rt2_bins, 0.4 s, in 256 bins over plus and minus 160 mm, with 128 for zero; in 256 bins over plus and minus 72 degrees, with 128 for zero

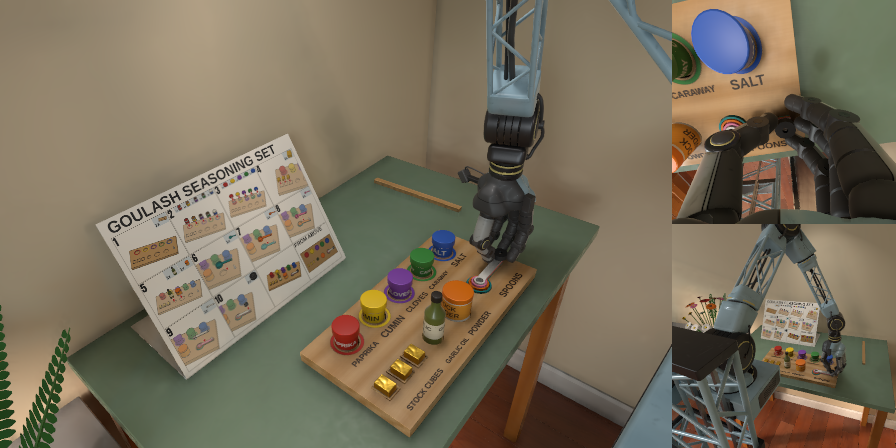R 516 -242 60, -3 -2 -100, -14 -99 2, 21, tips 0 -20 178, 30 9 178, 0 24 178, -30 13 180. Camera 166 518 686, 60 -55 -58, -70 -72 -5

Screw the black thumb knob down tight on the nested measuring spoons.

0 128 128 128 128 128 123 252 128 146 117 128 118 123 128 116 124 128 118 122
